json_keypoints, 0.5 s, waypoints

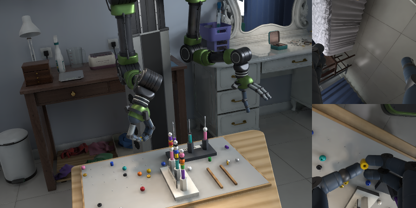R 380 -384 82, 0 -1 -100, -16 99 -1, 2, tips 0 -11 129, 12 11 131, -12 6 129. L 438 224 68, 66 0 -76, -75 6 -65, 126, tips 0 75 145, 12 -74 147, -12 -74 147. Base. Camera 1346 -957 670, -77 52 -37, 59 81 -9
{"right": {"points": [380.3, -383.4, 201.8, 382.1, -395.0, 81.8, 378.5, -373.4, 81.7], "thumb": [0.0, -10.6, 128.7], "index": [11.5, 10.9, 131.2], "middle": [-11.5, 6.0, 129.0]}, "left": {"points": [359.2, 224.4, 158.5, 382.7, 228.1, 20.0, 492.9, 220.0, 115.7], "thumb": [0.0, 75.2, 145.4], "index": [11.5, -74.1, 146.5], "middle": [-11.5, -74.1, 146.5]}, "base": [0.0, 0.0, 0.000]}

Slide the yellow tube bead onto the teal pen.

{"right": {"points": [473.1, -278.8, 297.2, 478.0, -287.0, 177.1, 467.7, -269.9, 177.2], "thumb": [0.0, -8.2, 127.7], "index": [11.5, 6.3, 129.0], "middle": [-11.5, 6.2, 129.7]}, "left": {"points": [359.2, 224.4, 158.4, 382.8, 228.2, 20.0, 492.9, 219.9, 115.6]}, "base": [0.0, -0.1, 0.000]}
